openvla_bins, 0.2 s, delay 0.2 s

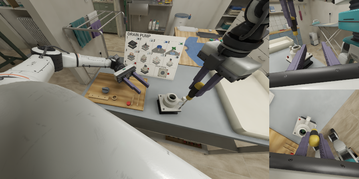R 250 2 365, 0 61 79, 28 76 -59, 29. L 42 -7 463, 68 61 -41, -73 54 -41, 50. Base. Head 32 52. Camera 526, 0 -61 -79

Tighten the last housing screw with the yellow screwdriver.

128 129 129 128 72 55 37 128 128 128 128 128 128 99 128 128 128 128 128
